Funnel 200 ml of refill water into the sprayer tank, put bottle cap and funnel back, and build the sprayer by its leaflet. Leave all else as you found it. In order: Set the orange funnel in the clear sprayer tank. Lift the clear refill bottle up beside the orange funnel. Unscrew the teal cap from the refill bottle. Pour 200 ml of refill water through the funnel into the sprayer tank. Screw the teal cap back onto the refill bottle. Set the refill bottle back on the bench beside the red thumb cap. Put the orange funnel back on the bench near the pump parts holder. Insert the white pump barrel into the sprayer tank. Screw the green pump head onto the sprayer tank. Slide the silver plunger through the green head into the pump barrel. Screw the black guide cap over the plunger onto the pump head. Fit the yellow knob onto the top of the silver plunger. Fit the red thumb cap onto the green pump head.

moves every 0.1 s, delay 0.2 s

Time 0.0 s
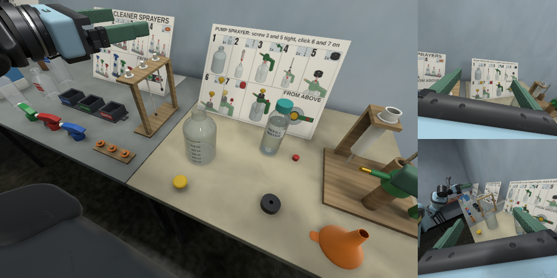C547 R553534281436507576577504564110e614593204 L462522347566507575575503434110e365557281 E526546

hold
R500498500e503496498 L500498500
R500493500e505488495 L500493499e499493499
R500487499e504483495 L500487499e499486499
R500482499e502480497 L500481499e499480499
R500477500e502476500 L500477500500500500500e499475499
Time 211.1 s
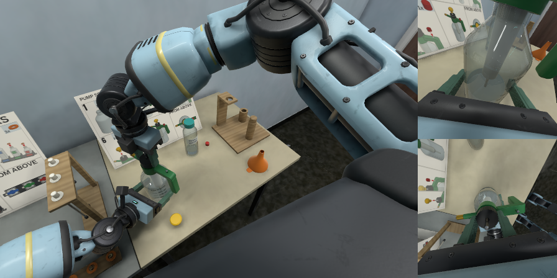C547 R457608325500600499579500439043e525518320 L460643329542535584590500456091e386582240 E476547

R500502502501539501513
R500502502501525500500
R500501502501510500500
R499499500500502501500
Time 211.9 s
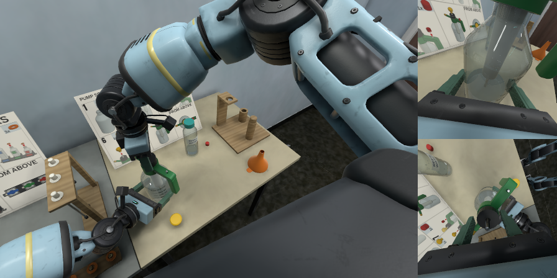C547 R457607327500600500534500406056e524515318 L460643330543534584589500455091e386582242 E476547

R501499500500459499500
R500500500500455499500
R500499500501454499500e504506504
R500500500500453500500
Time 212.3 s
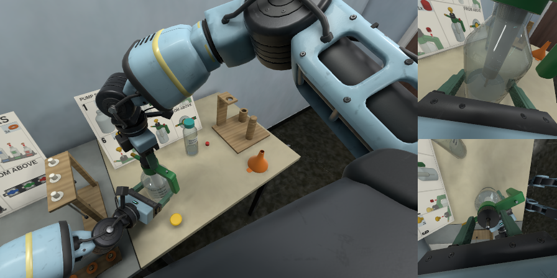C547 R457607327500600500580500440056e526518320 L460643330543534584589500455091e386582242 E476547

R500500500500453499500
R500501500500458499500
R500502500500466500460
R500502500500479500460
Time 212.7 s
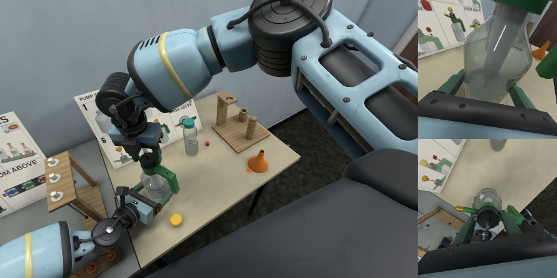C547 R457607326500600500600500505056e528522322 L460643330543534584589500455091e386582242 E476547

R500501500500491500460
R500500500500498500460
R500500500500500500490
R500501500500505500490
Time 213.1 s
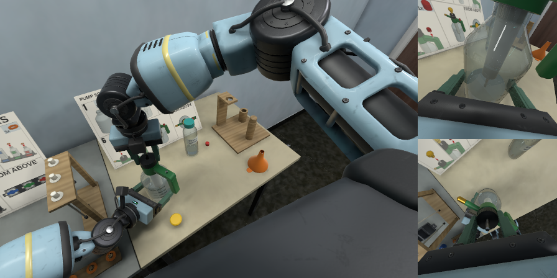C547 R457607327500600500597500524044e528523323 L460643330543534584589500455091e385582242 E476547

R500501500500511500490
R499501500500519500500e495494496
R499502500500527500500
R499502500500528501500
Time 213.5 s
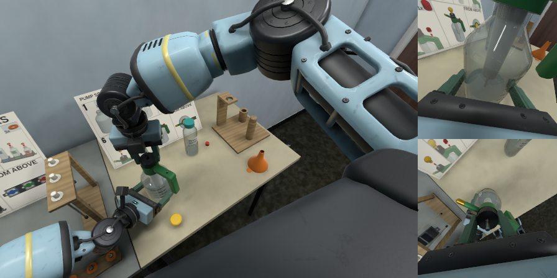C547 R457607327500600500600500508044e528521322 L460643330543534584589500455091e386582242 E476547

R500502500500523501500
R499502500500520501500
R499502500500519501500
R498502500500519501500
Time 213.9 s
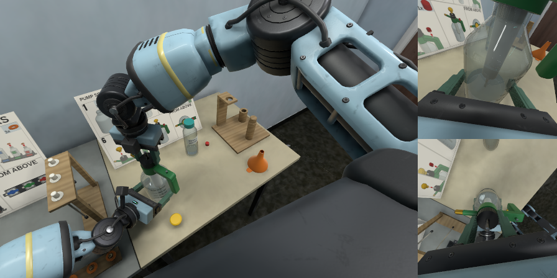C547 R457608326500600500596500472044e526520321 L460643329542534584590500456091e386582240 E476547

R498502500500519501500
R498502500500519501500
R498502500500519502500
R498502500500519502500
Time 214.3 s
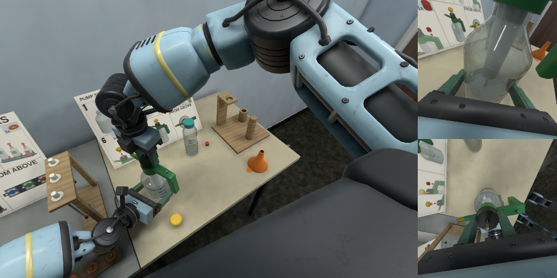C547 R457608326501600500584499446044e525519320 L460643329542534584590500456091e386582240 E476547

R498502500500519502500
R498502500500516502500
R498502500501511502500
R498502501501509502500
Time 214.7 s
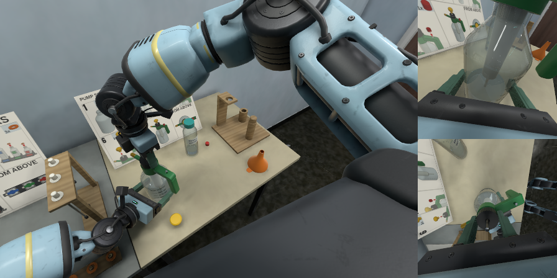C547 R457608325501600499567499426044e525517319 L460643329542534584589500455091e386582240 E476547

R498502501500509502500
R497502501501509502500
R497502501501509502500
R497502501501509502500
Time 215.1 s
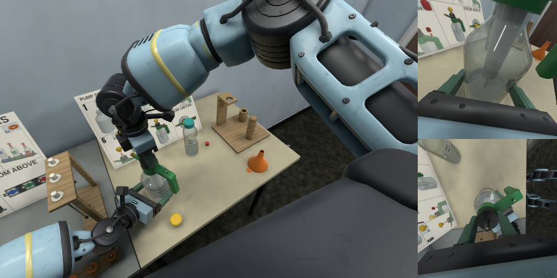C547 R457608325501600499556499417044e524517319 L460643329542534584589500455091e386582240 E476547

R498502501501508502500
R498502501501508502500
R498502502501510502500
R500500500500499500500 L500500500500499500500
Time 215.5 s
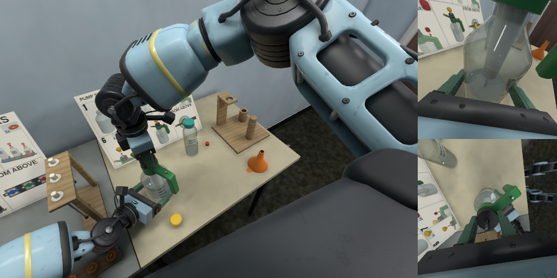C547 R457608325501600499549499413044e524516318 L460643329544534583588499453091e386582239 E476547

hold
hold
L500500500
R500500500
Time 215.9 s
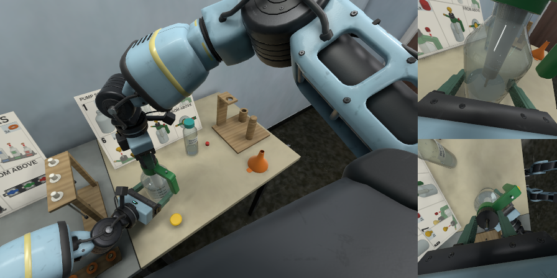C547 R457607326501600499549499413044e525516319 L460643330544534583589500453091e385582241 E476547

hold
hold
hold
hold
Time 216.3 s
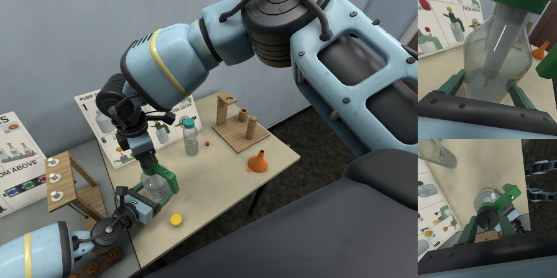C547 R457607326501600499549499413044e525516319 L460643330544534583589500453091e385582241 E476547

hold
hold
hold
hold
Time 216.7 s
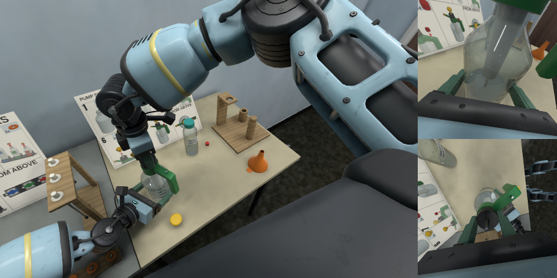C547 R457607326501600499549499413044e525516319 L460643330544534583589500453091e385582241 E476547

hold
hold
hold
hold
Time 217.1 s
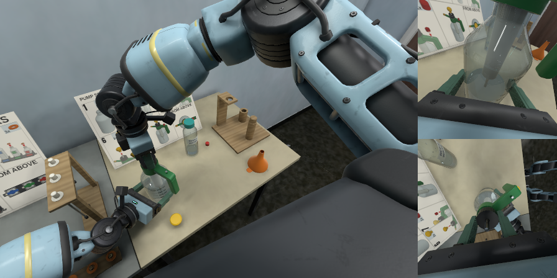C547 R457607326501600499549499413044e525516319 L460643330544534583589500453091e385582241 E476547

hold
hold
hold
hold
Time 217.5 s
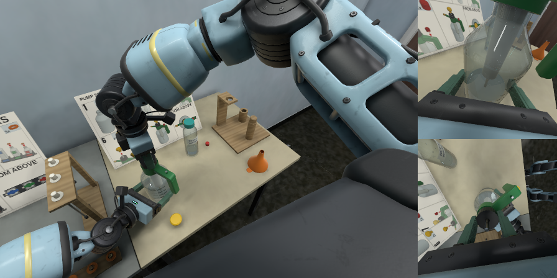C547 R457607326501600499549499413044e525516319 L460643330544534583589500453091e385582241 E476547

hold
hold
hold
hold
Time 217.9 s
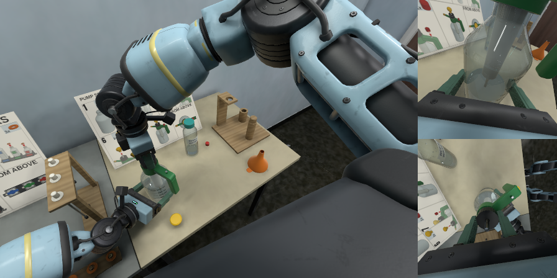C547 R457607326501600499549499413044e525516319 L460643330544534583589500453091e385582241 E476547

hold
hold
hold
hold
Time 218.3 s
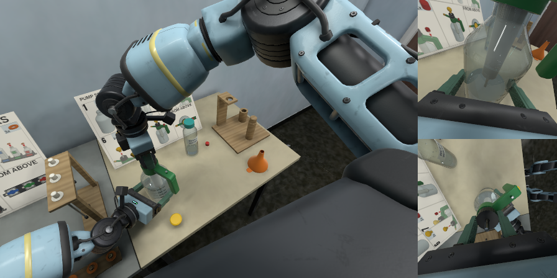C547 R457607326501600499549499413044e525516319 L460643330544534583589500453091e385582241 E476547

hold
hold
hold
hold
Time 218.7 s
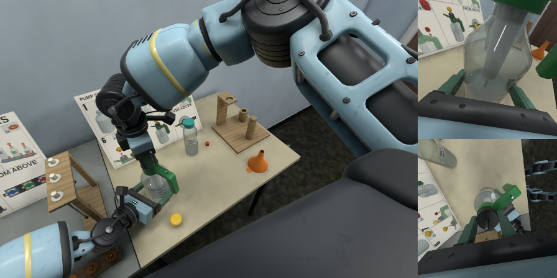C547 R457607326501600499549499413044e525516319 L460643330544534583589500453091e385582241 E476547

hold
hold
hold
hold
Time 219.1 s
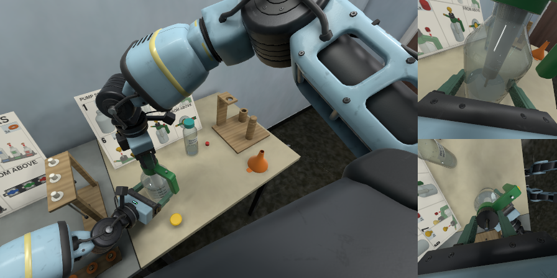C547 R457607326501600499549499413044e525516319 L460643330544534583589500453091e385582241 E476547

hold
hold
hold
hold
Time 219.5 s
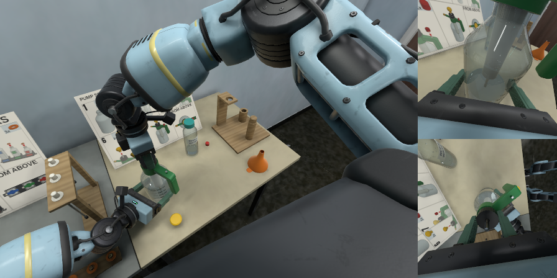C547 R457607326501600499549499413044e525516319 L460643330544534583589500453091e385582241 E476547

hold
hold
hold
hold
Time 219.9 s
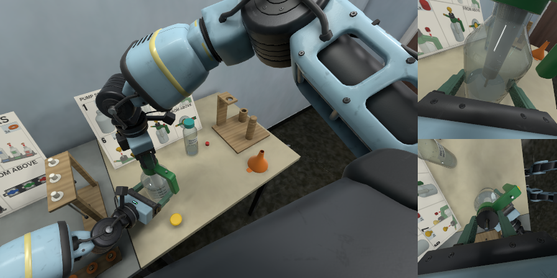C547 R457607326501600499549499413044e525516319 L460643330544534583589500453091e385582241 E476547

hold
hold
hold
hold
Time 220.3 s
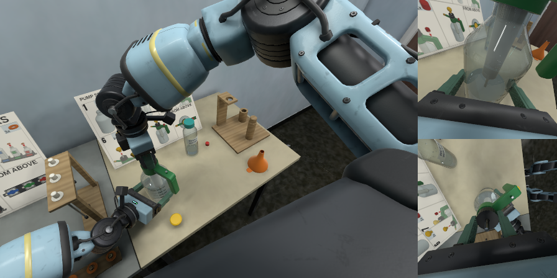C547 R457607326501600499549499413044e525516319 L460643330544534583589500453091e385582241 E476547

hold
hold
hold
hold
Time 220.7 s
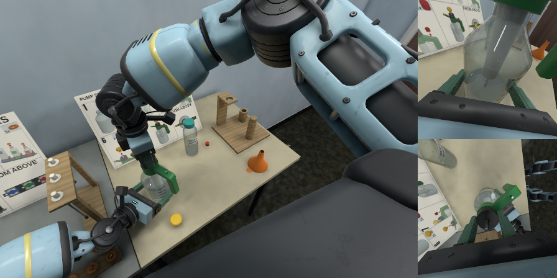C547 R457607326501600499549499413044e525516319 L460643330544534583589500453091e385582241 E476547

hold
hold
hold
hold
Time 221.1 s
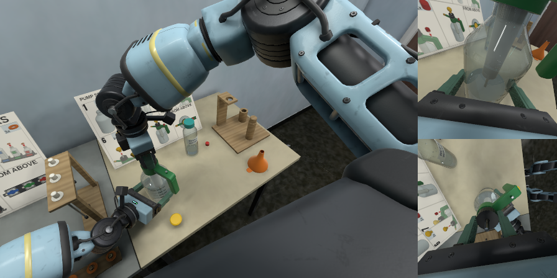C547 R457607326501600499549499413044e525516319 L460643330544534583589500453091e385582241 E476547

hold
hold
hold
hold
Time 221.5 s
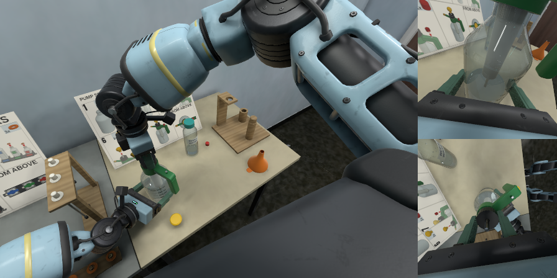C547 R457607326501600499549499413044e525516319 L460643330544534583589500453091e385582241 E476547

hold
hold
hold
hold
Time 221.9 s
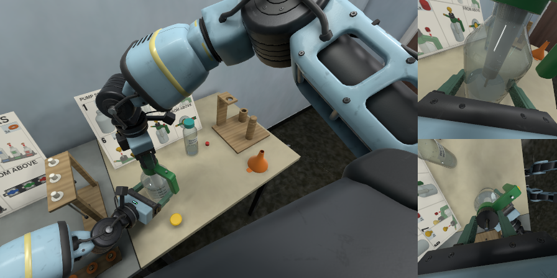C547 R457607326501600499549499413044e525516319 L460643330544534583589500453091e385582241 E476547

hold
hold
hold
hold
